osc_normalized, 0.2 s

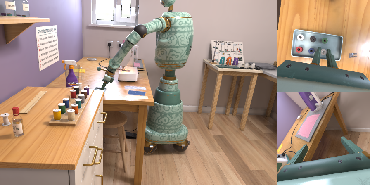R 184 -348 833, 84 -23 -49, -45 -80 -40, 110. L 347 649 772, 38 13 -92, 31 -95 0, 19. Base. Camera -426 1952 1278, 33 -89 -33, -93 -37 6

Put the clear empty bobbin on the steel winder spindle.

[0.000, 0.000, 0.000, 0.000, 0.000, 0.000, -1.00, -0.003, -0.006, 0.062, 0.000, 0.000, 0.000, 0.77, 0.000, 0.000, 0.000]
